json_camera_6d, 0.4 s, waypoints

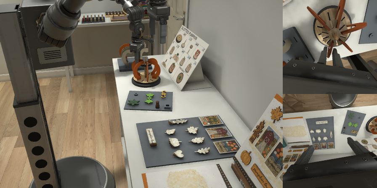R 63 -229 1121, 2 88 48, -29 -45 84, 110. L -22 -200 1729, 2 87 48, -39 45 -80, 17. Base. Camera 783, -2 -88 -48
{"right": {"position": [0.063, -0.229, 1.121], "rotation": [-0.956, 0.161, -0.246, -0.293, -0.454, 0.841], "gripper": 0.110}, "left": {"position": [-0.022, -0.200, 1.729], "rotation": [0.922, 0.171, -0.347, -0.387, 0.453, -0.803], "gripper": 0.017}, "base": [0.000, 0.000, 0.000]}

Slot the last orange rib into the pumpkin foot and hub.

{"right": {"position": [0.063, -0.229, 1.121], "rotation": [-0.956, 0.161, -0.246, -0.293, -0.455, 0.841], "gripper": 0.110}, "left": {"position": [-0.023, -0.208, 1.725], "rotation": [0.922, 0.171, -0.347, -0.387, 0.452, -0.804], "gripper": 0.017}, "base": [0.000, 0.000, 0.000]}
